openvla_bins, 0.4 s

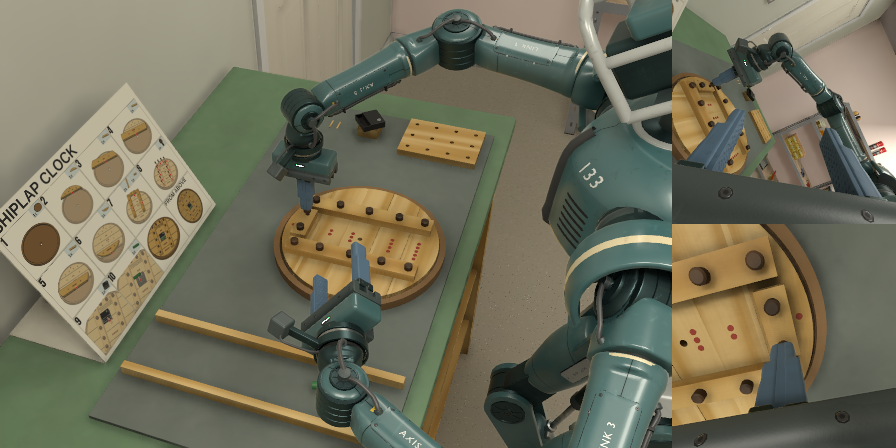R -55 -41 1482, 1 73 68, -94 -22 25, 0. L 4 62 1089, -1 -68 73, 63 -57 -52, 73. Base. Camera 1054, -1 -73 -68

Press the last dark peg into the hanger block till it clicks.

128 137 136 128 128 128 0 128 128 128 128 128 128 169 128 128 128
